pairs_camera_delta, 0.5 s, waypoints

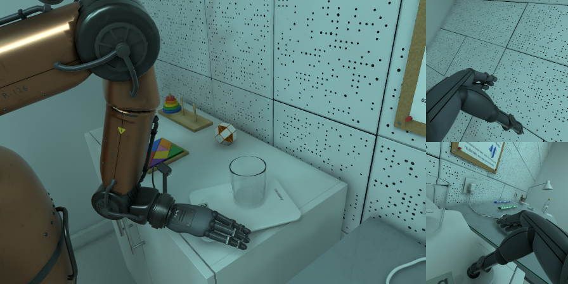R 25 169 610, 65 49 58, 69 -6 -72, 81, tips 15 -10 104, 17 88 105, 3 90 106, -11 90 102. L -162 -441 698, 99 -14 3, 12 78 -61, 81, tips 13 10 103, 18 -89 104, 3 -89 105, -11 -90 102. Camera 1289, -9 -87 -48

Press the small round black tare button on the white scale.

R: position x=-7 y=-25 z=+2 rotation rx=+0.4 ry=-0.4 rz=+0.5 thumb thumb_x=-4 thumb_y=-2 thumb_z=-1 index index_x=+0 index_y=+2 index_z=+0 middle middle_x=+0 middle_y=+0 middle_z=+0 ring ring_x=+0 ring_y=+0 ring_z=+0 | L: position x=+1 y=+0 z=+1
